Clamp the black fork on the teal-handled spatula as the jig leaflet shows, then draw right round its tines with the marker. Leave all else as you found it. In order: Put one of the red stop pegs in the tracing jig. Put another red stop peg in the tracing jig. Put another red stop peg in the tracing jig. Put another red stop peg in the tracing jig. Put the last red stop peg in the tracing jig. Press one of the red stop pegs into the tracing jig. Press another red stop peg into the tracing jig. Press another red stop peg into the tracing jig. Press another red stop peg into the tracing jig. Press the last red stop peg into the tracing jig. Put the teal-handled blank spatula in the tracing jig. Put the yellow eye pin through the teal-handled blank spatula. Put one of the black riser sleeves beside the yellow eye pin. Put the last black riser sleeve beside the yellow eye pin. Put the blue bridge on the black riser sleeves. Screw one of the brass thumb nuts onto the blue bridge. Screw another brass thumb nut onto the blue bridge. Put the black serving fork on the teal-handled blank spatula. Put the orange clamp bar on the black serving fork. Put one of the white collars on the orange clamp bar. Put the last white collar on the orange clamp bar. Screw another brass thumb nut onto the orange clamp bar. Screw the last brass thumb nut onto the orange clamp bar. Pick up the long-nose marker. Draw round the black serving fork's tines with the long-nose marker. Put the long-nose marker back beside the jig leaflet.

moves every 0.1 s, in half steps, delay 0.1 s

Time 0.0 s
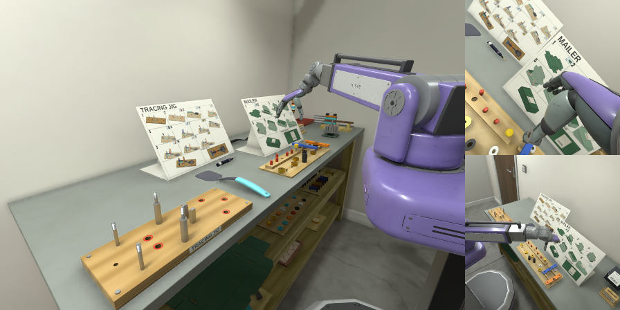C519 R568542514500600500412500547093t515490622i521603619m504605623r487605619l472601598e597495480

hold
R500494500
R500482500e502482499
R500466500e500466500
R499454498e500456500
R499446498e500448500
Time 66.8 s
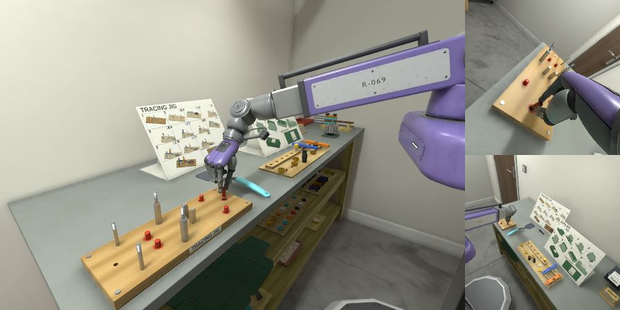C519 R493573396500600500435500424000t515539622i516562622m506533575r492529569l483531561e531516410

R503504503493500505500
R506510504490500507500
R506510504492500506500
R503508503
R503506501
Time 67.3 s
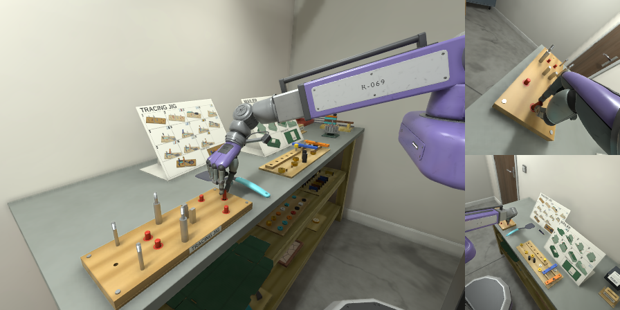C519 R494575396496600495435493424000t515539622i516562622m506533575r492529569l483531561e533519412

R502506499
R502504499t501505499
R501502502
hold
R503500501
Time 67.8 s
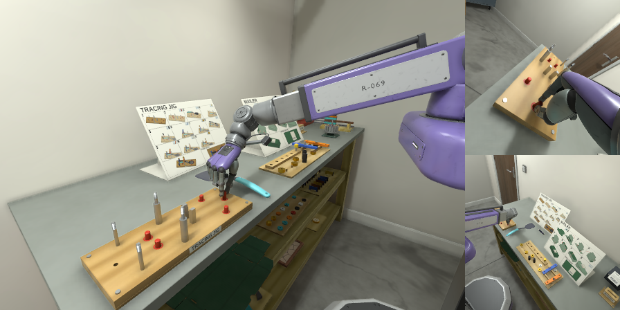C519 R494576396496600495435493424000t515539622i516562622m506533575r492529569l483531561e533520413

hold
hold
hold
R500504500t501509497i501490498r499500498l501500500
R500510500t502512496i502487497m500500498r499500497l501500499
R503512501t502512495m501500496r500500496l501500498
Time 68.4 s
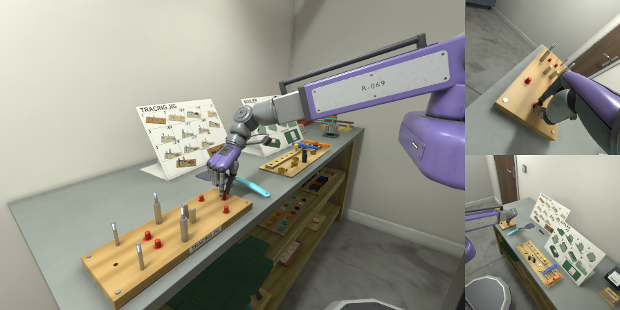C519 R494577396496600495435493424000t515539622i516562622m506533575r492529569l483531561e533521413

R503512501t502514495i502487497r500500496l500500498
Rm500500497r500500496l500500498
hold
hold
Rt502511496i501490498m500500499r500500498l501500500
Rt501508497i501493498r500500499
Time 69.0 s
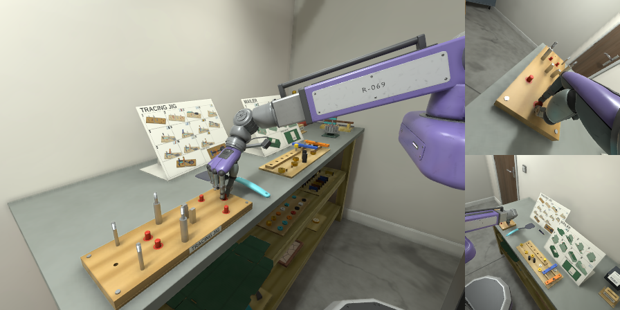C519 R494579396496600495435493424000t515539622i516560622m507533571r492529564l483531557e533522413

Rt500503499i500498499l501500500
R503498501t500499500i500501500m500500501r500500501l500500501
hold
R501496502t500499500
Rt500499500i500501500r500500499
Rt501497500i500502501r500500499
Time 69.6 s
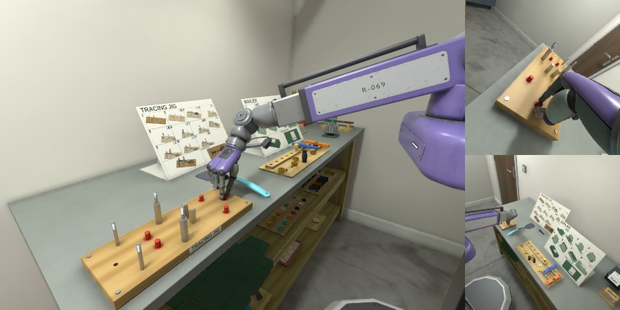C519 R494578396496600495435493424000t515537622i516562622m507533571r492529565l482531558e533522413

Rt500492500i499506501m500501503r500500503l500500503
Rm500499507r499501506l500500505
Ri499503500m500501506l500501508
Ri500499500m500500508l500500504
R502492499m500500506r500501503l500500505
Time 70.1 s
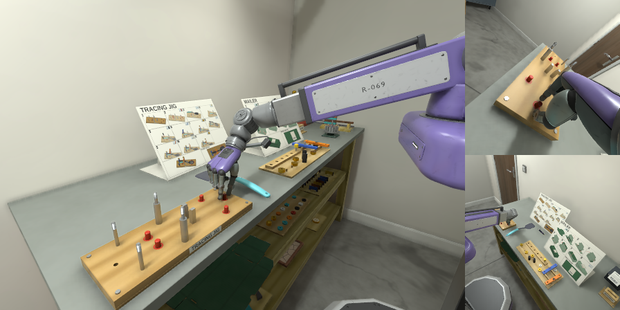C519 R494578396496600495435493424006t515530622i515568623m507533577r492529570l482531562e533522413

R502484499m500501506r500501503l500501506
R503482501r500501503
R501484502m499503504r500501503
R501490502r500500502l500501502
Rr500500502
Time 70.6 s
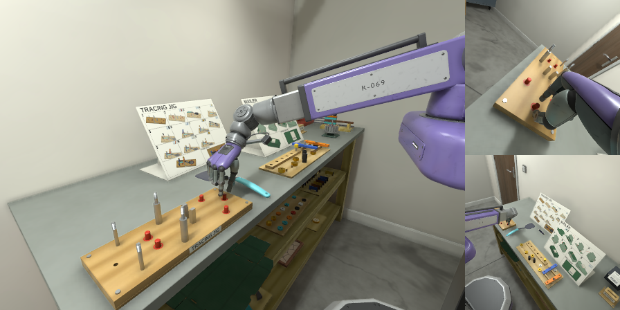C519 R494575396496600495435493424007t515529622i515566623m507535585r492531576l482532569e533520413

hold
Rl501500501
hold
Rt514506500i500512500m500502503r499501502
Rt538523493i499539495m498522527r498505515l499501505
Rt549541478i505559482m497572535r493546539l491520526
Rt536554463i508558471m497598513r493585530l481556530
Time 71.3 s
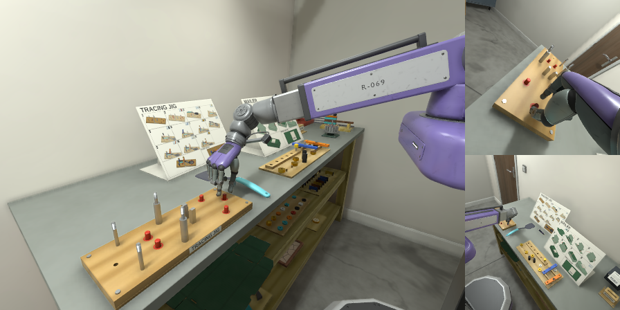C519 R494575396496600495435493424010t531535623i515581623m506540595r491532582l482532572e533519413

Rt504556457i510535477m500588484r493595501l479579508
Rt491538469i508514487l486563489
Rt489517486m502510492l495527488
Rt497500501i498492508m501493506r500508493l499508493
Rt496487510i492465523m500464520r501486510l500496503
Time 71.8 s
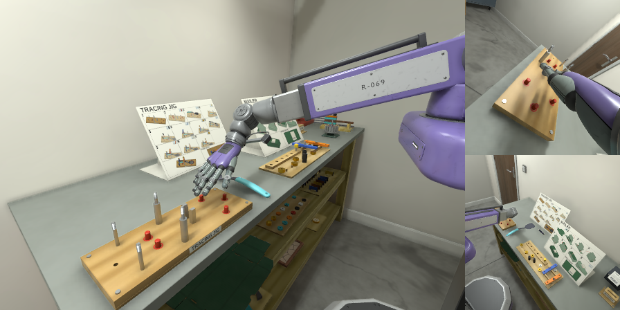C519 R494575396496600495435493424024t560602574i526637596m504645602r482634600l460612589e533519413

Rt489473513i492435526m500419510r503439518l504472513
Rt478461508i496426514m501407482r506410498l514435504
Rt469456498i499450502m502434471r507418472l518430484
Rt475468493i499477497m502470471r503455467l512450471
Rt485484495i499492498r502483476l507481478
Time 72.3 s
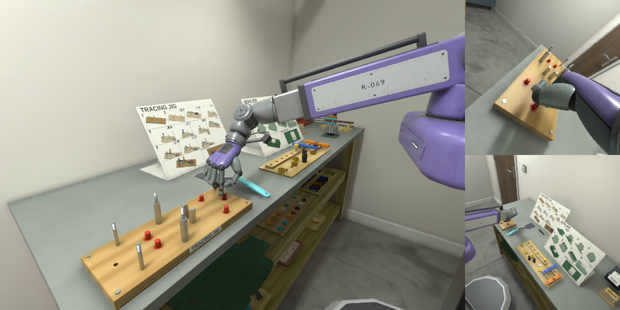C519 R494575396496600495435493424000t537564586i518560622m505546602r489549604l472552596e533519413

Rt494495497i500497499m501496493r502495489l505495489
R501498502498500501500t498498499r501498493l503498495
R499496503485500505500t498498499i500497499m500499498l502499497
R498496505471500508500
R499502507472500510500t499499498i500497499
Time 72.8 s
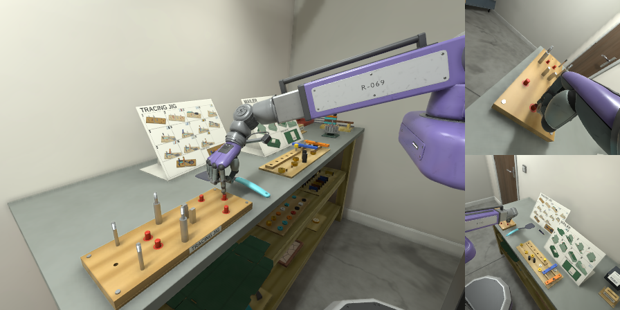C519 R493575396494599490435489425000t522546581i517553620m506537588r491532578l481532572e533520414

R500510504477500508500
R501516502i500499500
R503518501
R503516501498500501500i500499500
R503516501i500499500
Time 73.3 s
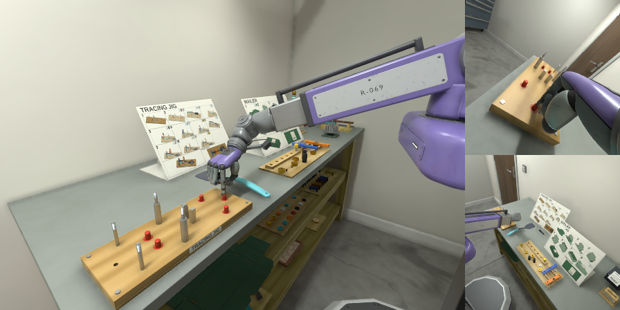C519 R493577396489596474436473428000t522545580i518550619m506537588r492532578l481532571e534528421

R503514501
hold
hold
R500502500
R502490499
R502478495i500498499
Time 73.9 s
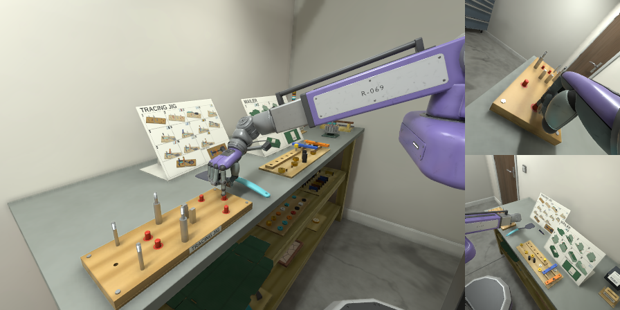C519 R493578396489596473437472428000t522545580i518551620m506537588r492532578l481532571e534529421

R502470486
R505476463i500501500
R507488442i500500501
R508496433i500501501
R507500438
